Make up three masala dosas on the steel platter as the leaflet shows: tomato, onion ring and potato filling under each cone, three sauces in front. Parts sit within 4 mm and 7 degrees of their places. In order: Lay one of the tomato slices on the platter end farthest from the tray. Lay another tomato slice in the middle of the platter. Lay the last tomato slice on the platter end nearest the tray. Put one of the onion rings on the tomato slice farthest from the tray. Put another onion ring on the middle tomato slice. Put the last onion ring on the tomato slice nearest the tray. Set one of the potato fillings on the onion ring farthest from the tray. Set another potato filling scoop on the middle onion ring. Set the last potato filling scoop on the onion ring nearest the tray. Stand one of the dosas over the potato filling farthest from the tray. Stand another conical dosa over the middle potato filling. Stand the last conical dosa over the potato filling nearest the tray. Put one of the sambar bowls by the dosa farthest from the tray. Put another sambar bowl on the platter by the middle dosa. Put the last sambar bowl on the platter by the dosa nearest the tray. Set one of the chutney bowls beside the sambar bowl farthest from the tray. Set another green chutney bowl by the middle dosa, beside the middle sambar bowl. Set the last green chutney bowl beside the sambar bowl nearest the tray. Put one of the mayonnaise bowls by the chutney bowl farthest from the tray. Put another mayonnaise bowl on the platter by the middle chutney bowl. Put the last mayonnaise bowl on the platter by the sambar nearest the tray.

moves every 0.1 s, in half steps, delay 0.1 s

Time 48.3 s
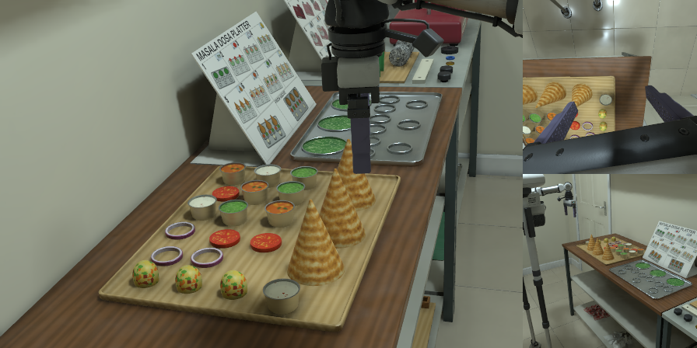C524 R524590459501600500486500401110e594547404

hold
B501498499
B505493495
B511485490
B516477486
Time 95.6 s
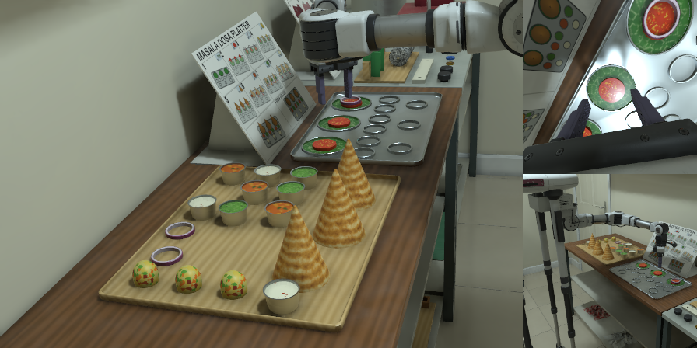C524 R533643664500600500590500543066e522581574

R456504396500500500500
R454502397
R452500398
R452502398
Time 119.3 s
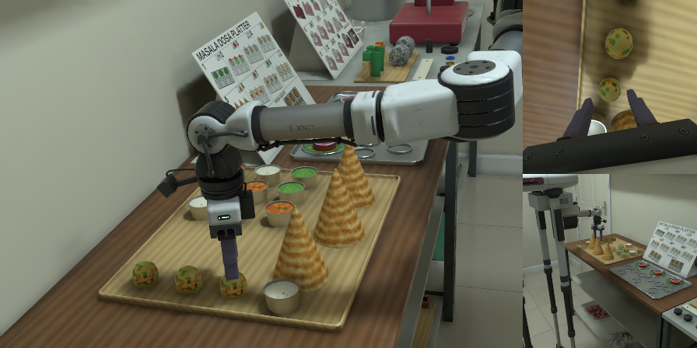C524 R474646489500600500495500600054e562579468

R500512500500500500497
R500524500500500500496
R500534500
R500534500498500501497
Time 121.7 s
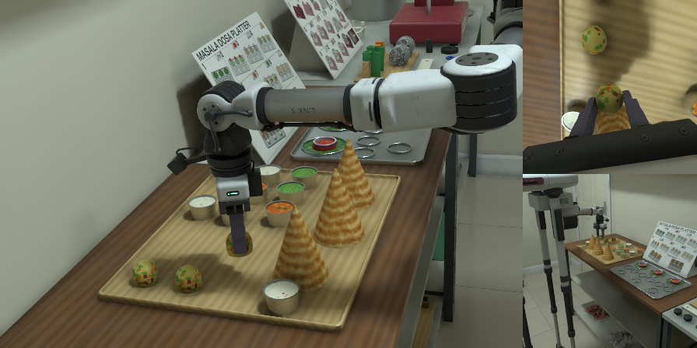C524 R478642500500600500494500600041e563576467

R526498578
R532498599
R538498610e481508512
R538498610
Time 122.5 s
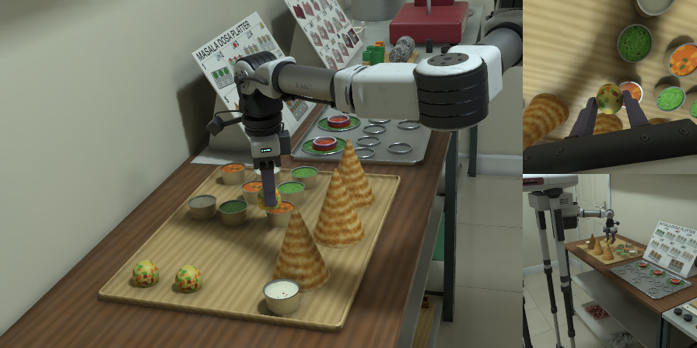C524 R493642542500600500495500600041e553577474

R538498610
R538498610
R538498610
R536496610e445508559
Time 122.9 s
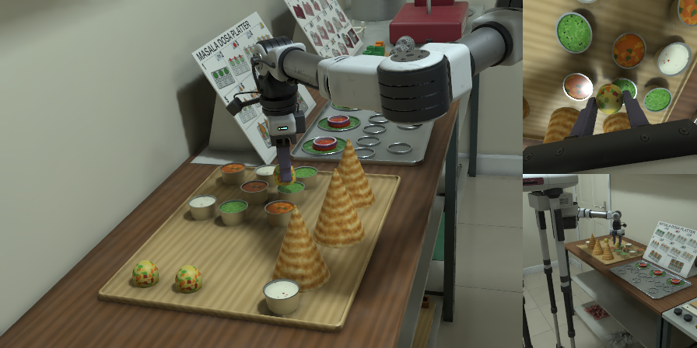C524 R501641564500600500495500600041e542577484

R536498610e444512569
R538498610e446508571
R537498608e447506581
R538500610
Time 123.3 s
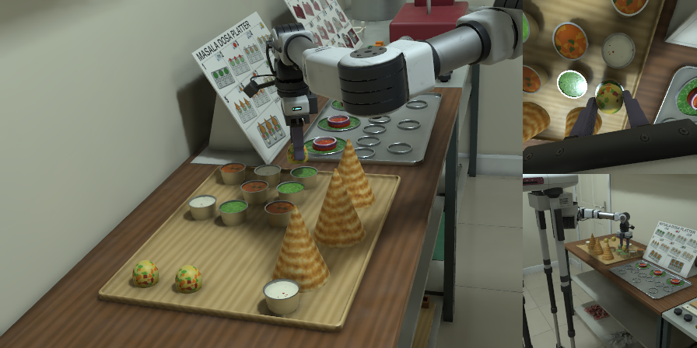C524 R509641587500600499495501600041e530579499

R536498610
R538496610502500501500
R538496610
R538498610
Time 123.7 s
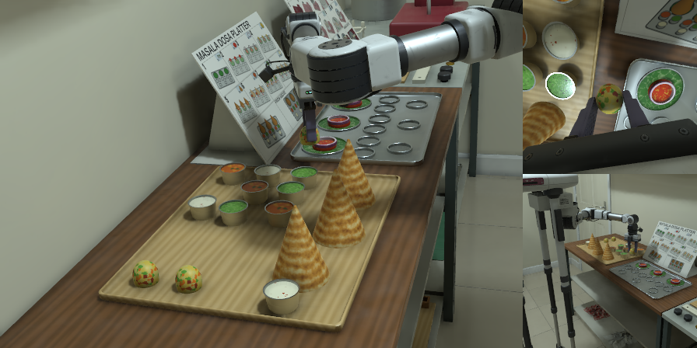C524 R517640610500600500495500600041e521579519

R538498610
R538498610
R537498608e491508609
R537498608
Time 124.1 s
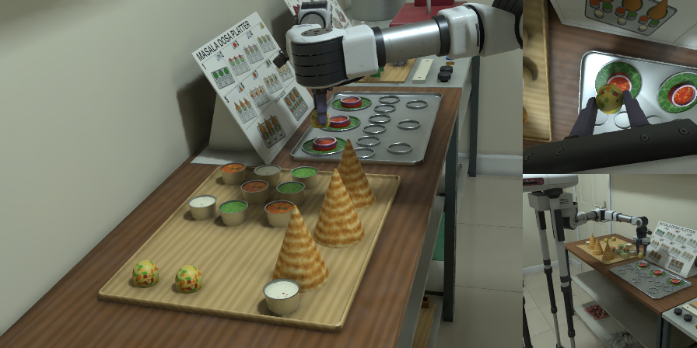C524 R524640633500600500495500600041e517580543

R538498610500500500500
R538498610
R538498610
R537496608
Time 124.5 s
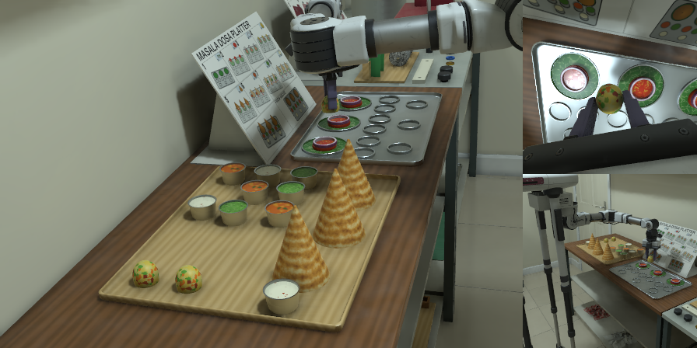C524 R532639656500600500495500600041e519580566

R537496608
R537498608
R538498610500500500500
R535498608
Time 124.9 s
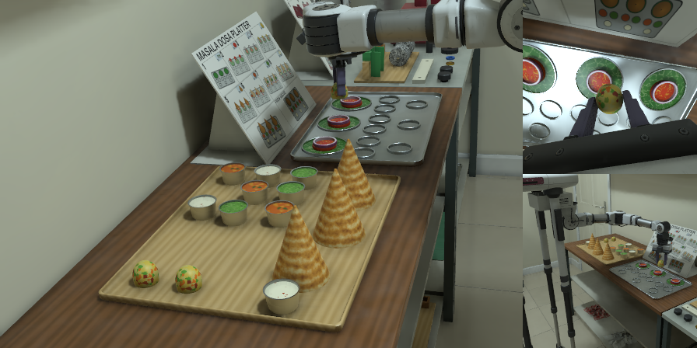C524 R540639679500600499494501600041e528579589

R533502603
R530510593
R525526576
R517544555
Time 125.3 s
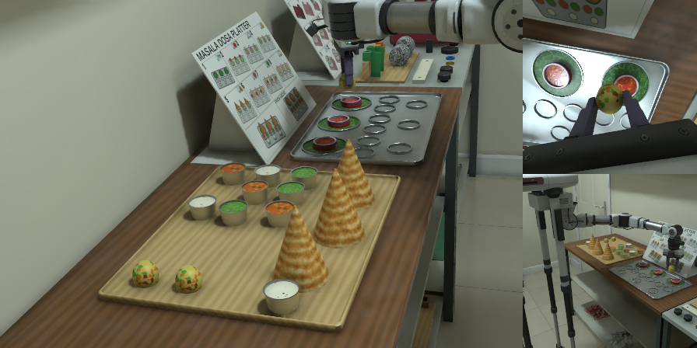C524 R548641699500600500494500600041e542579608

R507552531
R502550514
R499542504
R498530501
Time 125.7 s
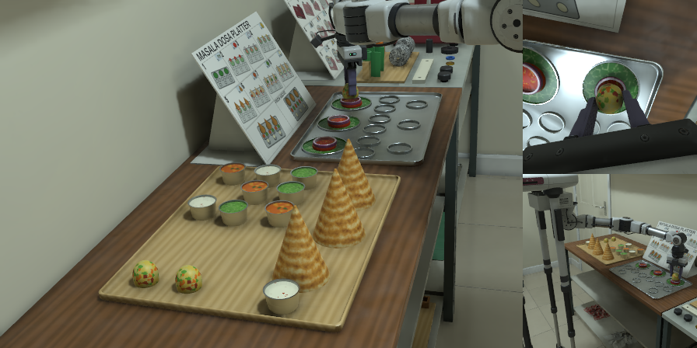C524 R549651703500600500494500600041e548584613

hold
R499504498
hold
hold
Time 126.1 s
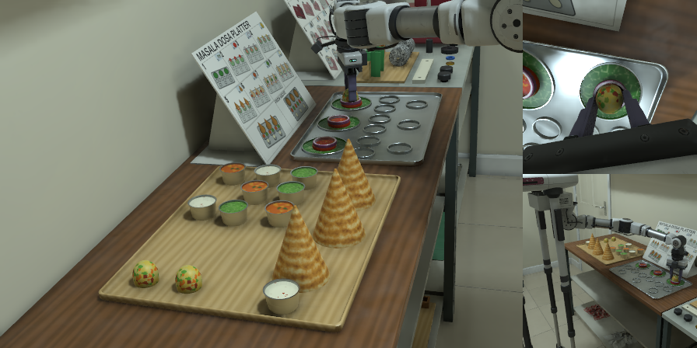C524 R549653703500600500494500600041e548585613

R500500500500500500513
hold
hold
hold
hold
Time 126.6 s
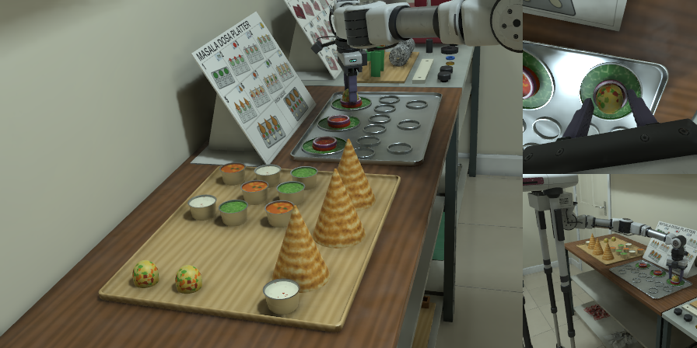C524 R549653703500600500494500600054e548585613

hold
R500476500
R497448497
R489426476
R479422452
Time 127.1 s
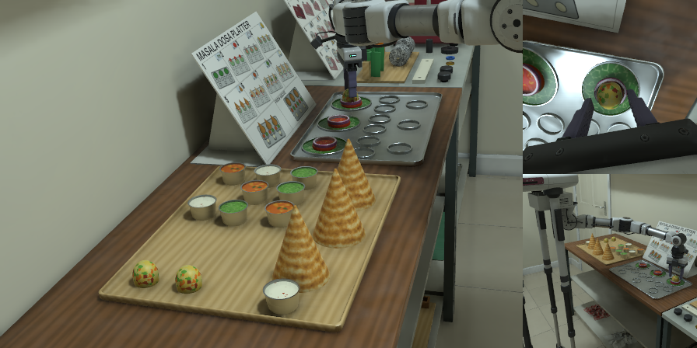C524 R548646703500600500494500600054e545580611

R465446425e432484427
R456478405
R453500393
R452504391
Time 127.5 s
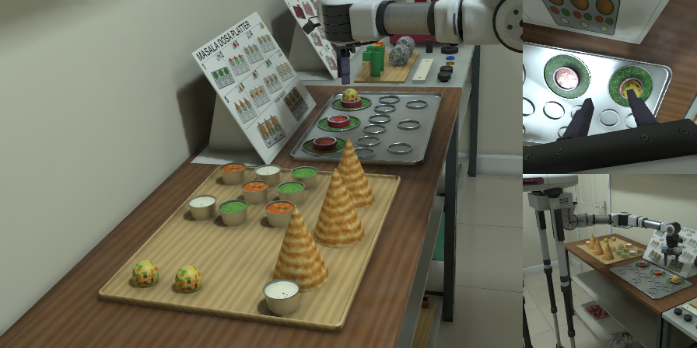C524 R541637686499600500495499600054e530578592

R453504393
R453506393
R455506393
R453506393
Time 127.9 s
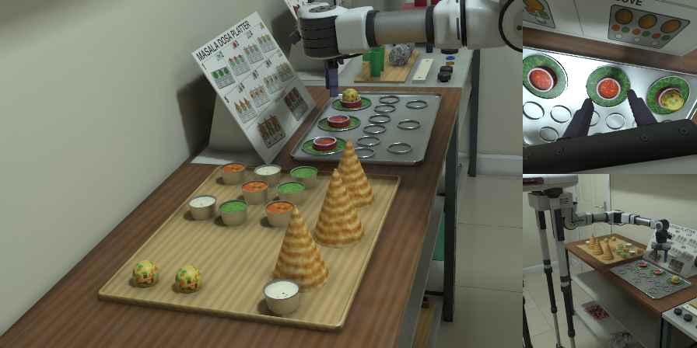C524 R531638664500600500494500600054e520579570

R453504393
R453504393
R453504393500500500500
R453504395e500510396
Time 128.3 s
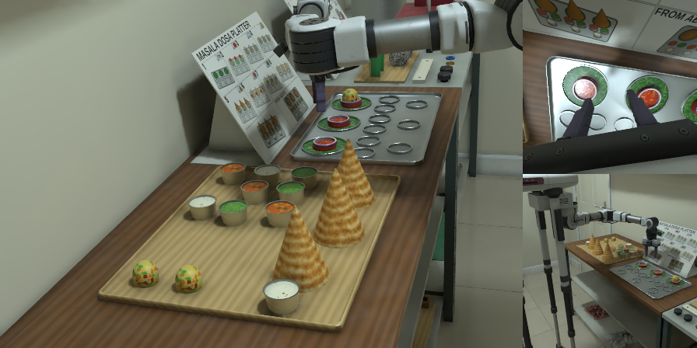C524 R521639641500600500494500600054e517579547

R453504395e506508396
R453504395
R453502393
R453502393
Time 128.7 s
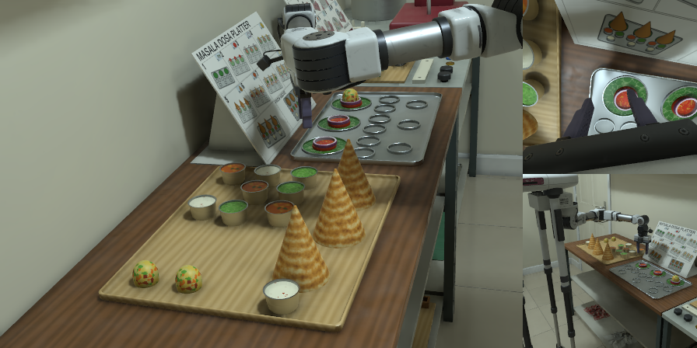C524 R511640619500600500494500600054e519580525

R451504396
R453504395
R453504395
R453504393e537502424
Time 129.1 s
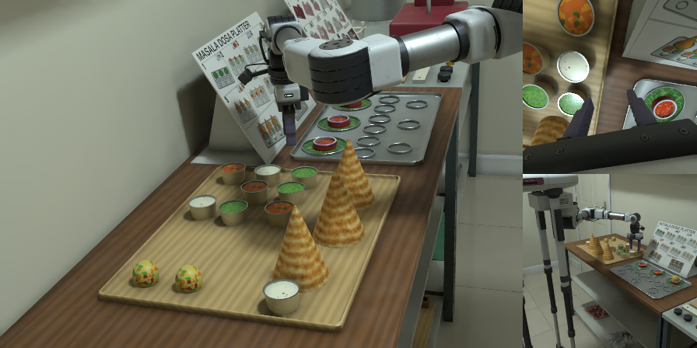C524 R501640597500600500494500600054e526579507

R453504395e539504430
R453504395e539498436
R453504393e540496440
R453502393e540500446
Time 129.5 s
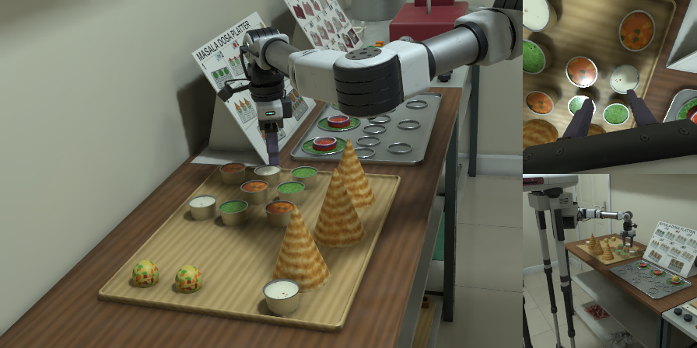C524 R491641575500600500494500600054e534579492

R453502395
R451504396498500501500
R451504394
R453504393
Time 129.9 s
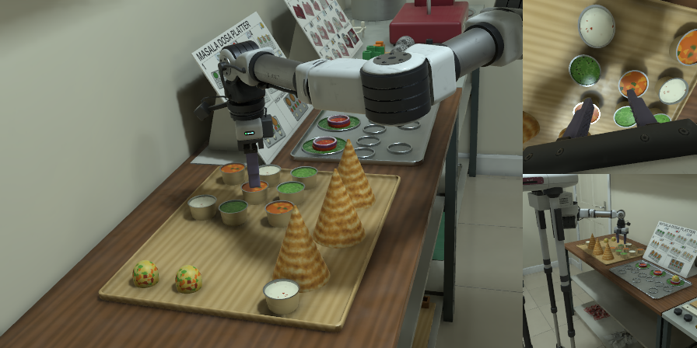C524 R481642553500600500495500600054e542579484

R453504395
R453504395
R453504395
R453504395e510508491
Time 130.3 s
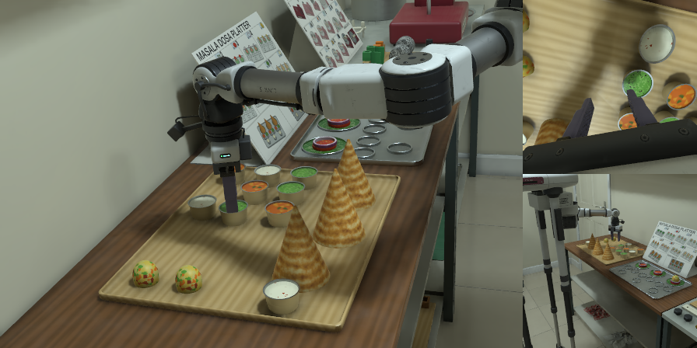C524 R471642531500600500495500600054e546578479

R453504395
R453504395
R455506401
R460512410498500499500
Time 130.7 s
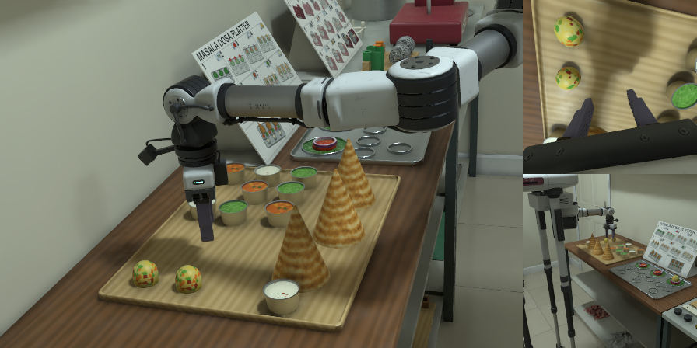C524 R461643509500600501494499600054e547579479

R471516432
R480514454
R489508478
R496502493
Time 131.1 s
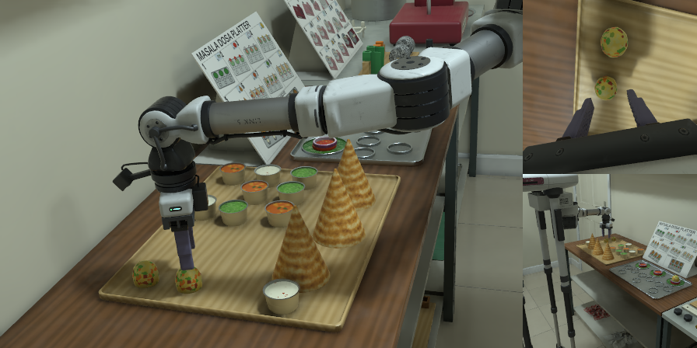C524 R455646496501600500495500600054e544580481

hold
R500500500
R500502500500500500497
R500514500500500500496
R498526501
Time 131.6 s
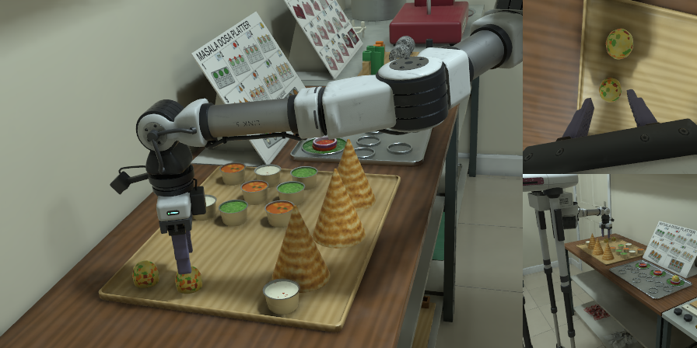C524 R455646495500600500494500600054e544580481

R498534501
R500534500
R502528499500500500497
R500520500
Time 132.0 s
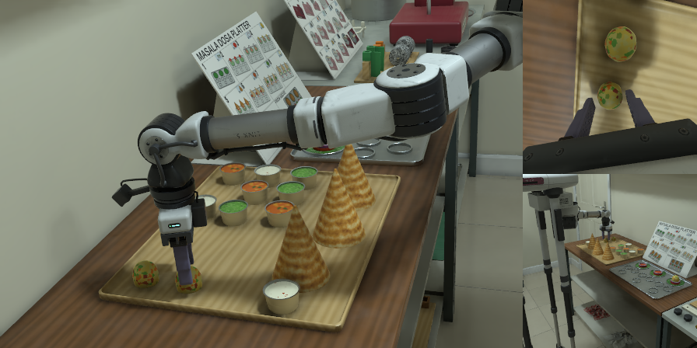C524 R455653495500600500494500600047e544584482

R500510500501500502497
hold
R500500500500500500497
hold
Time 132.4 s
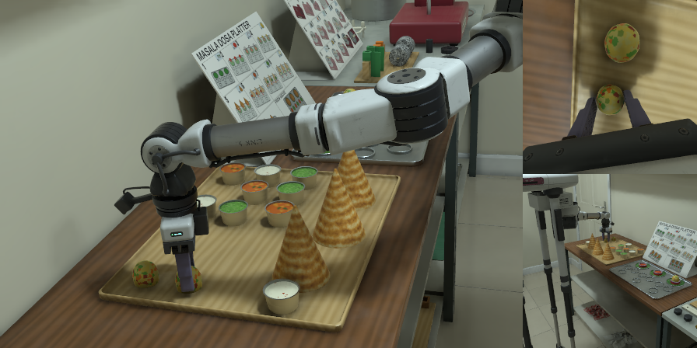C524 R455655495500600500494500600042e544584482

R501500502500500500497
hold
R500500500
R499498498
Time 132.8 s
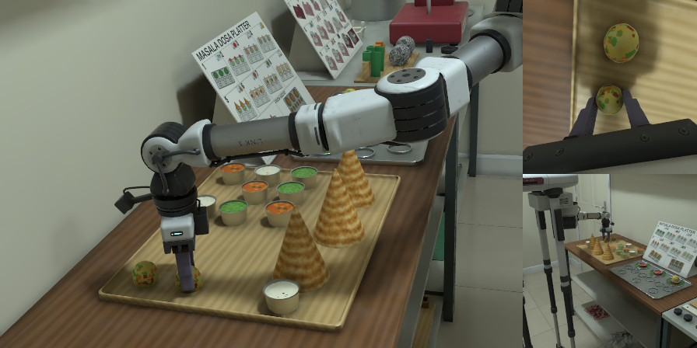C524 R455655496500600500495500600041e544584482

R500482500
R503462503
R510444520
R517438537
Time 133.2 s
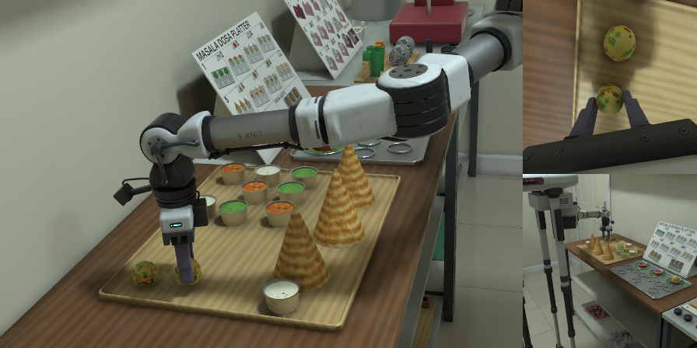C524 R456648497500600500494500600041e545581481

R520456544
R518478538
R511494524
hold
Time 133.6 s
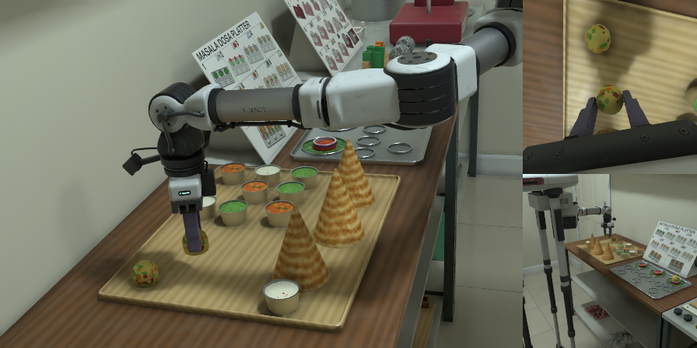C524 R459642505500600500495500600041e547578479

hold
hold
R509500522
R521498548
R536498577
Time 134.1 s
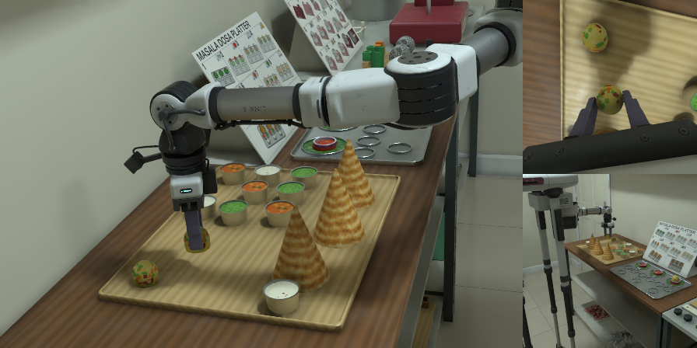C524 R461642508500600500495500600041e547578479

R545496593
R549496604e497504503
R549496604e490508509
R549498606502500499500
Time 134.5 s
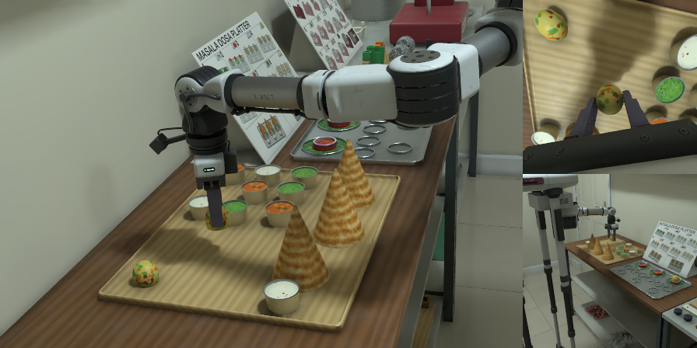C524 R470641527500600499495501600041e546578479

R549498606
R549498606
R549498604
R549498604
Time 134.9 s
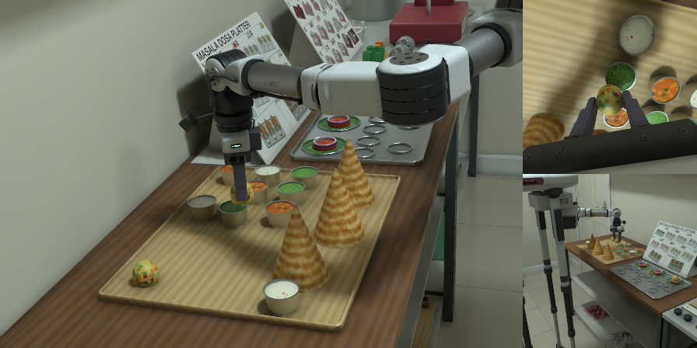C524 R481641549500600500494500600041e542578484

R549496604
R549496606
R549498604
R549498604e461508556
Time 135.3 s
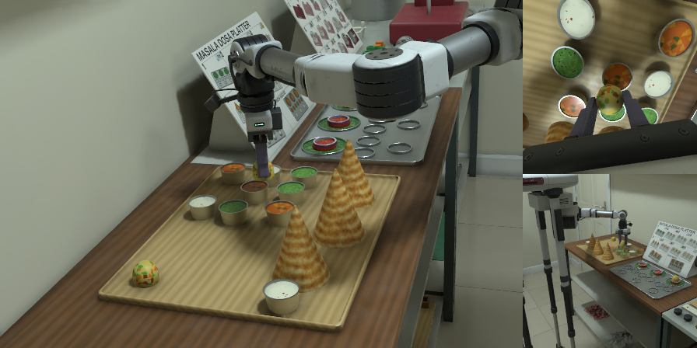C524 R491641571500600500494500600041e534578493

R549498604e462510560
R549496606e462508566
R549496606
R549498604
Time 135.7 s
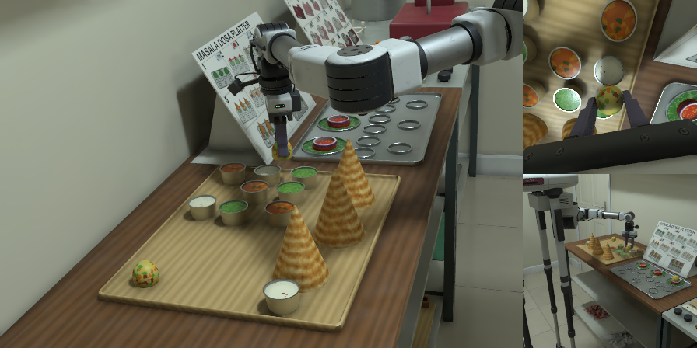C524 R501640593500600500494500600041e525579508

R547498605
R547498605
R549498604
R550496604
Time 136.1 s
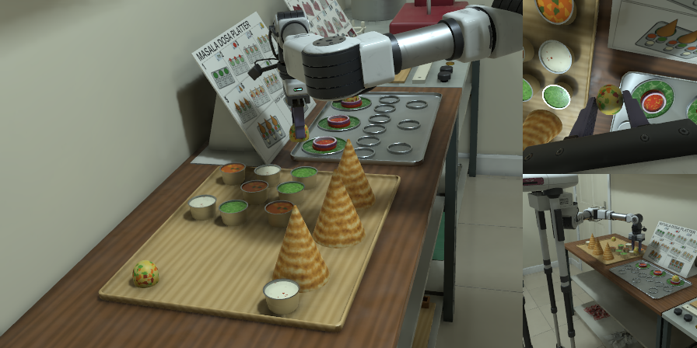C524 R511640615500600499494501600041e519579527

R549496604
R549498604
R549498604e499510601
R549496606e506510601
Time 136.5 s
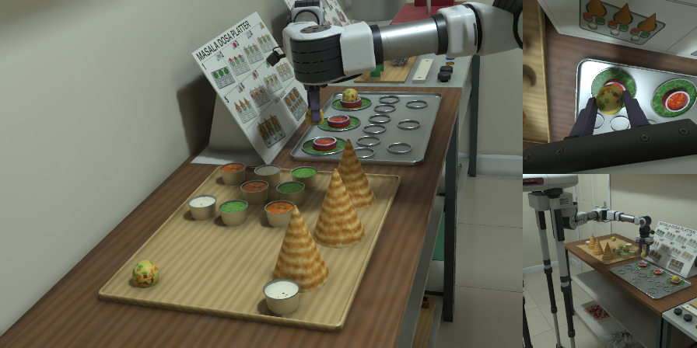C524 R522639636500600499494501600041e517580549

R549498604e512502601
R547502599
R542508590
R534526571
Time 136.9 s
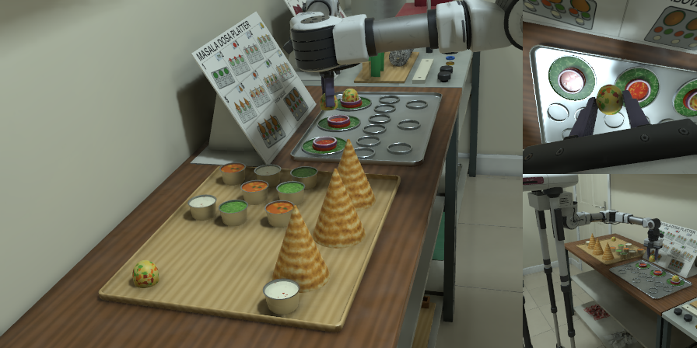C524 R532639658500600499495501600041e521580570

R524544551
R513552529
R505548515
R501540504
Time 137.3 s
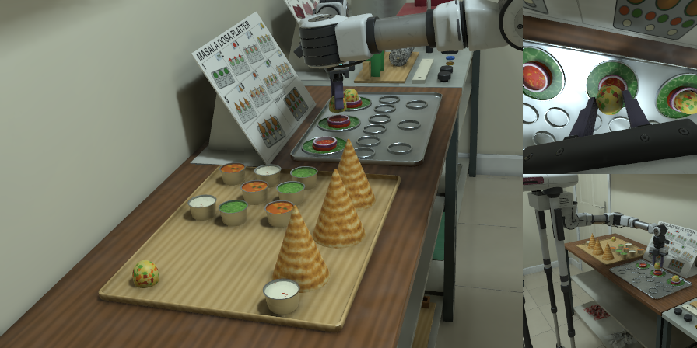C524 R536648667500600499494501600041e524584578

R500530500
hold
R500504500
R500500500
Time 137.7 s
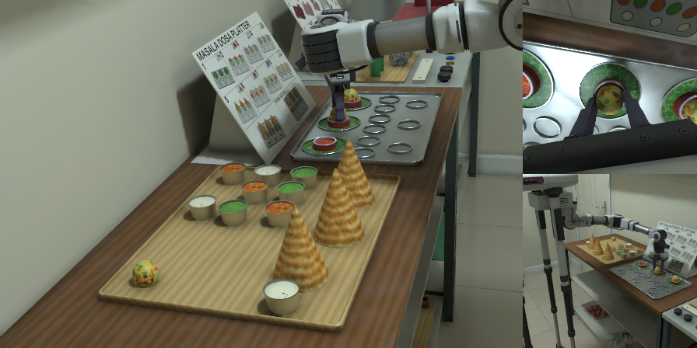C524 R536653668500600500494500600041e524586578

hold
R500500500500500500513
hold
hold
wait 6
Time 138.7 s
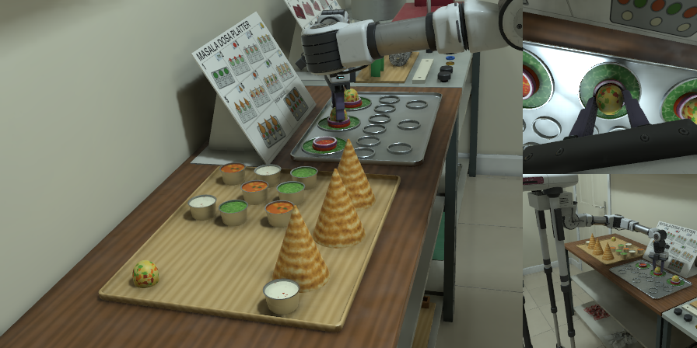C524 R536653668500600500494500600054e524586578

hold
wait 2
R499474498e496494499
R496448495e492480494
R487426477e486468473
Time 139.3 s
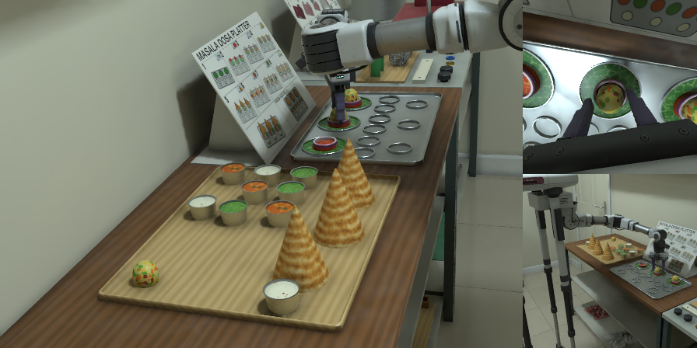C524 R536650667500600500494500600054e523585577

R471420454
R457448427501500502500
R445482410
R441500401501500502500
